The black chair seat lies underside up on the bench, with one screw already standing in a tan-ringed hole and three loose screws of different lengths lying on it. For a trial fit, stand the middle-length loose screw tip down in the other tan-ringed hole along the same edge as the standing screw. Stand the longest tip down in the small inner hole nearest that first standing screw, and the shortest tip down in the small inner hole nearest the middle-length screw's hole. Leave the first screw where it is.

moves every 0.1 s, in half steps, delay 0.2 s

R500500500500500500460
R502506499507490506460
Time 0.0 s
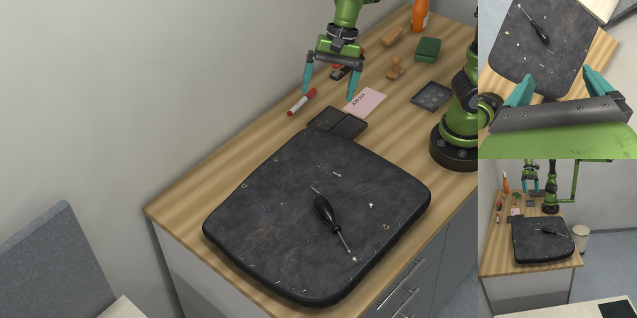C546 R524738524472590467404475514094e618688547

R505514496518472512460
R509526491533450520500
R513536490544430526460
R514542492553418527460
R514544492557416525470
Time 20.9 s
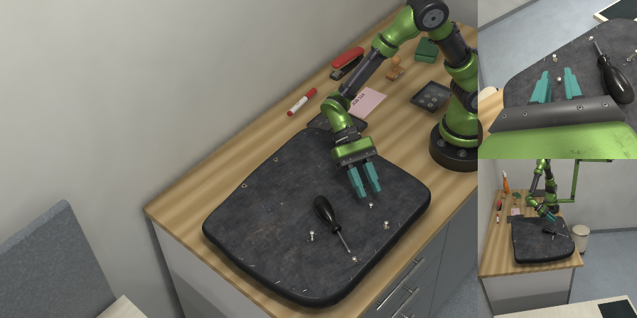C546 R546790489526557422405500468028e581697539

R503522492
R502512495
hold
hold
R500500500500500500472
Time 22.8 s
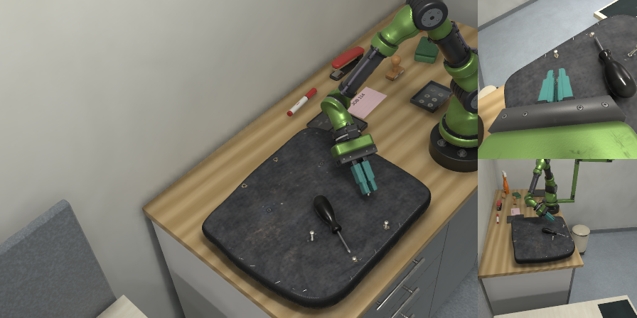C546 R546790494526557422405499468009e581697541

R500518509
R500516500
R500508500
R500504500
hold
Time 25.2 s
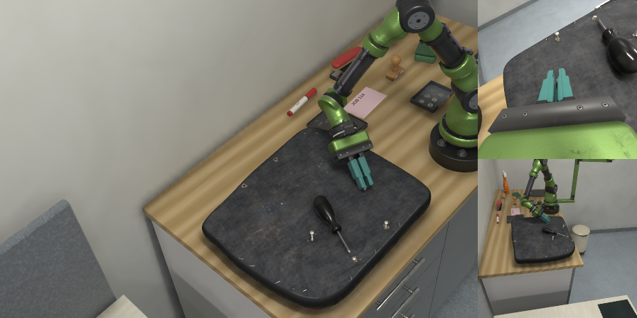C546 R546796501526556422405500468010e576700543

hold
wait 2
R501480502
R498458505
R495438513
R494422520
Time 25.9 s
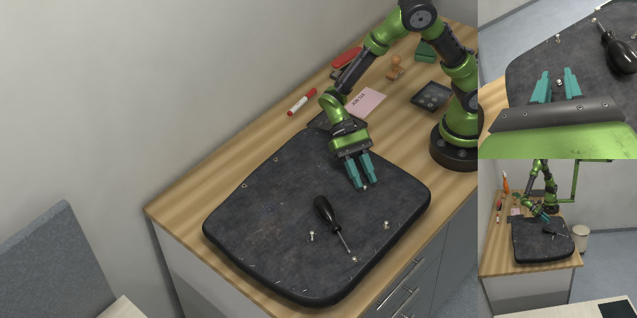C546 R546793501526556422405500468028e577699543

R492414526
R490418526
R493434523
R494452516
R497474508
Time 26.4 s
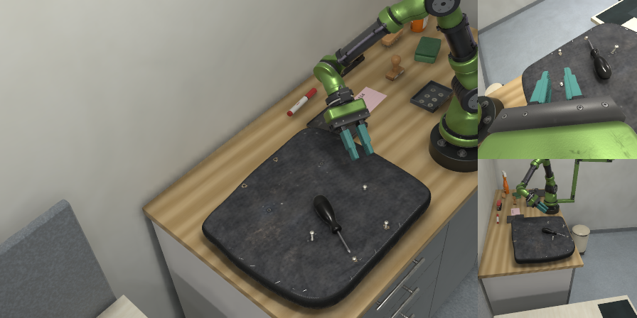C546 R544773507526557422405499468028e589693546

hold
hold
hold
R500500500
hold
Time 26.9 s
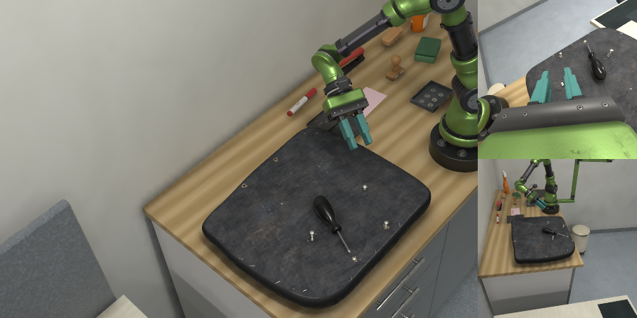C546 R543768509526557422405500468028e592692547

hold
hold
hold
hold
hold
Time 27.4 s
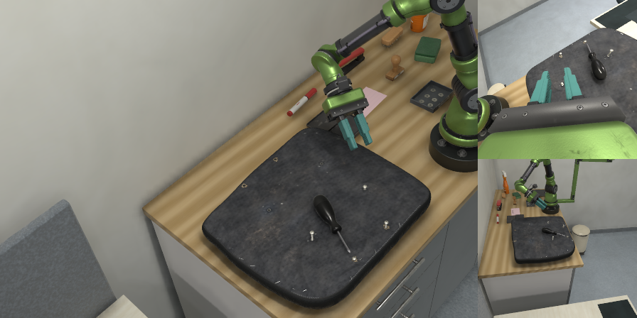C546 R543768509526556422405500468028e592692547

done
